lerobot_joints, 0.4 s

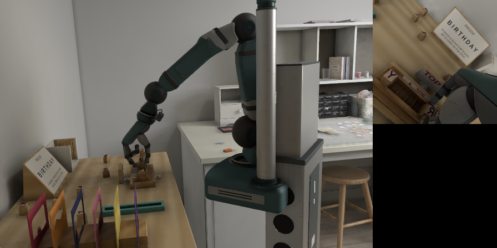R joints -36 -5 134 26 -4, 356 230 872, -15 -16 -98, 76 62 -21, 15, tips 15 25 124, 15 67 125, 7 44 67. Torso joints 468. Base. Camera -362 1054 1204, 53 -83 -19, -85 -53 -4
{"j1.pos": -35.9, "j2.pos": -4.8, "j3.pos": 133.6, "j4.pos": 26.4, "j5.pos": -4.0, "grip.pos": 16, "thumb_x.pos": 15.1, "thumb_y.pos": 25.3, "thumb_z.pos": 124.1, "index_x.pos": 15.1, "index_y.pos": 67.5, "index_z.pos": 125.2, "middle_x.pos": 6.9, "middle_y.pos": 44.0, "middle_z.pos": 67.5, "t1.pos": 468.0, "forward.pos": 0.0, "left.pos": 0.0, "turn_left.pos": 0.0}

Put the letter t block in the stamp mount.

{"j1.pos": -41.4, "j2.pos": -3.5, "j3.pos": 124.9, "j4.pos": 36.7, "j5.pos": -2.0, "grip.pos": 18, "thumb_x.pos": 15.2, "thumb_y.pos": 23.9, "thumb_z.pos": 124.1, "index_x.pos": 15.2, "index_y.pos": 69.3, "index_z.pos": 125.3, "middle_x.pos": 6.1, "middle_y.pos": 44.5, "middle_z.pos": 71.7, "t1.pos": 468.0, "forward.pos": -0.1, "left.pos": 0.0, "turn_left.pos": 0.0}
